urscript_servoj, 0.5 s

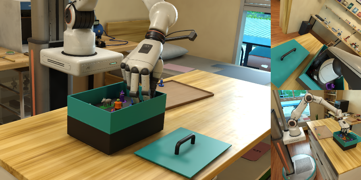R joints 12 35 90 149 -56 -68, 694 -248 954, 2 2 -100, 19 -98 -1, 4, tips 21 53 176, 34 76 178, 9 80 178, -14 61 79, -31 59 72. Torso joints 559. Base. Camera 1324 -1031 1314, -62 72 -31, 74 67 6
servoj([0.2136, 0.6042, 1.5699, 2.6058, -0.9830, -1.1916])
rq_move(248)
set_thumb([0.021, 0.053, 0.176])
set_index([0.034, 0.076, 0.178])
set_middle([0.009, 0.080, 0.178])
set_ring([-0.014, 0.061, 0.079])
set_little([-0.031, 0.059, 0.072])
set_torso([0.559])
set_base([0.000, 0.000, 0.0000])

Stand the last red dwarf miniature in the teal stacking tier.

rq_move(234)
set_thumb([0.021, 0.049, 0.176])
set_index([0.034, 0.079, 0.178])
set_middle([0.009, 0.083, 0.178])
set_ring([-0.014, 0.062, 0.079])
